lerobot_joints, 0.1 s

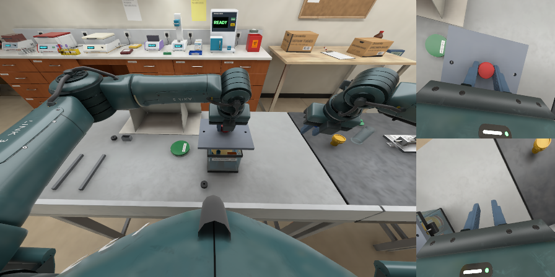R joints 93 72 -88 119 -109 82 63, 469 -331 180, 41 -10 -91, -25 -97 0, 26. L joints 92 8 -89 96 -113 90 87, 482 -46 176, 43 0 -90, 0 -100 0, 31. Torso joints 467. Base. Camera 110 2 497, 70 2 -71, 3 -100 0
{"right_j1.pos": 93.1, "right_j2.pos": 71.5, "right_j3.pos": -88.4, "right_j4.pos": 118.8, "right_j5.pos": -108.7, "right_j6.pos": 81.7, "right_j7.pos": 62.9, "right_grip.pos": 24, "left_j1.pos": 92.3, "left_j2.pos": 8.2, "left_j3.pos": -88.6, "left_j4.pos": 95.6, "left_j5.pos": -112.9, "left_j6.pos": 90.1, "left_j7.pos": 87.2, "left_grip.pos": 29, "t1.pos": 467.2, "forward.pos": 0.0, "left.pos": 0.0, "turn_left.pos": 0.0}

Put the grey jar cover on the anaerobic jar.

{"right_j1.pos": 93.1, "right_j2.pos": 71.5, "right_j3.pos": -88.4, "right_j4.pos": 118.8, "right_j5.pos": -108.7, "right_j6.pos": 81.7, "right_j7.pos": 62.9, "right_grip.pos": 24, "left_j1.pos": 92.2, "left_j2.pos": 8.2, "left_j3.pos": -88.7, "left_j4.pos": 95.9, "left_j5.pos": -113.1, "left_j6.pos": 90.1, "left_j7.pos": 87.4, "left_grip.pos": 0, "t1.pos": 467.3, "forward.pos": -0.1, "left.pos": 0.2, "turn_left.pos": 0.0}
